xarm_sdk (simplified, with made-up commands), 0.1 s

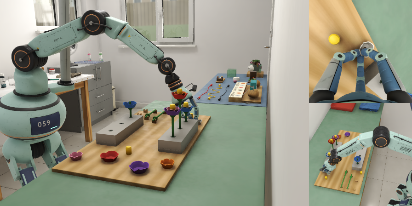R 622 365 29, 41 15 -90, 72 -66 22, 2, tips 0 -9 147, 9 5 148, -8 5 147. Base. Camera 1316 -598 406, -67 70 -25, 73 68 -3
arm.set_servo_cartesian([622.1, 365.3, 29.4, 166.4, -22.4, 52.8])
arm.set_gripper_position(15)
arm.move_thumb(0.0, -8.6, 146.8)
arm.move_index(8.9, 5.0, 147.6)
arm.move_middle(-7.6, 4.6, 147.4)
base.move(0.0, 0.0, 0.0)

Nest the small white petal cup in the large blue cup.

arm.set_servo_cartesian([622.1, 365.3, 28.4, 166.3, -22.4, 52.9])
arm.set_gripper_position(0)
arm.move_thumb(0.0, -6.6, 144.8)
arm.move_index(3.9, 2.0, 143.5)
arm.move_middle(-3.6, 1.6, 144.4)
